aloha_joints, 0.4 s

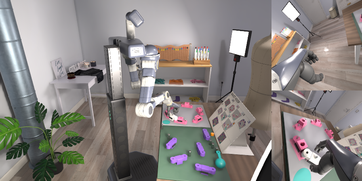R joints -54 -29 18 109 -9 -48 31, 324 -109 69, 0 0 -100, 97 25 0, 50, tips 15 14 124, 24 78 125, 7 79 125, -10 40 61, -22 39 56. L joints 33 13 39 109 26 -103 -59, 303 471 212, 0 0 -100, -100 -8 0, 49, tips 15 -15 124, 21 -79 125, 4 -79 125, -12 -79 122, -28 -81 109. Torso joints 693. Base. Camera -400 -1278 849, 31 87 -38, 94 -35 -4
[0.582, 0.228, 0.686, 1.900, 0.462, -1.789, -1.022, 0.51, 0.015, -0.015, 0.124, 0.021, -0.079, 0.125, 0.004, -0.079, 0.125, -0.012, -0.079, 0.122, -0.028, -0.081, 0.109, -0.944, -0.502, 0.309, 1.908, -0.163, -0.845, 0.533, 0.52, 0.015, 0.014, 0.124, 0.024, 0.078, 0.125, 0.007, 0.079, 0.125, -0.010, 0.040, 0.061, -0.022, 0.039, 0.056, 0.693, 0.000, 0.000, 0.000]

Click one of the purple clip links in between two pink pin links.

[0.583, 0.230, 0.686, 1.902, 0.461, -1.794, -1.022, 0.51, 0.015, -0.015, 0.124, 0.021, -0.079, 0.126, 0.004, -0.078, 0.125, -0.012, -0.079, 0.122, -0.027, -0.081, 0.109, -0.753, -0.716, 0.228, 2.133, -0.294, -0.930, 0.794, 0.51, 0.015, 0.015, 0.124, 0.024, 0.079, 0.125, 0.007, 0.079, 0.126, -0.010, 0.040, 0.065, -0.021, 0.039, 0.059, 0.692, 0.000, 0.000, 0.000]
